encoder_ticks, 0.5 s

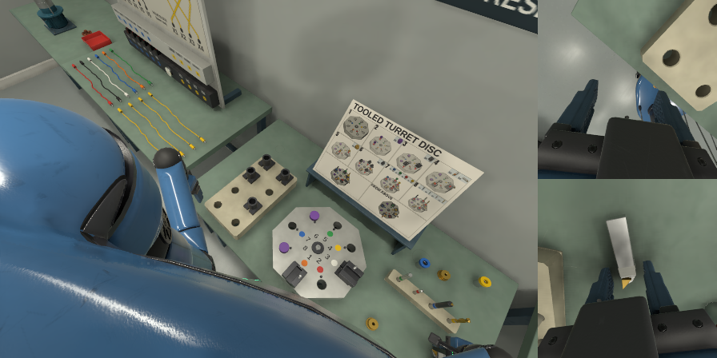R joints 52 -4 86 0 -82 31, 276 -465 823, 0 0 -100, -99 -13 0, 41. L joints 49 1 104 0 -105 -35, 314 487 956, 0 0 -100, 25 -97 0, 74. Torso joints 831. Base. Head 28 58. Camera 91 33 1742, 46 25 -85, 48 -88 0
2637,1998,3025,2048,1120,2396,41,2609,2055,3236,2048,856,1653,74,831,0,0,2048,2372,2710

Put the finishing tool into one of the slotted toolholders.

2637,2003,3001,2048,1140,2396,9,2608,2055,3236,2048,856,1653,74,831,0,0,2048,2372,2711
